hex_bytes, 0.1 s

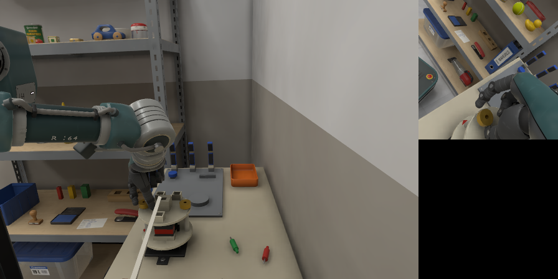R -158 294 494, -1 100 1, -37 -1 93, 7, tips 0 31 125, 32 62 125, 7 44 72, -10 41 64, -21 41 57. Base. Camera 397, -1 30 95, 100 4 0

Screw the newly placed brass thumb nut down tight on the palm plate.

800800800800800800FFF8368408007E17B87F3800800800800800800800800800800800800
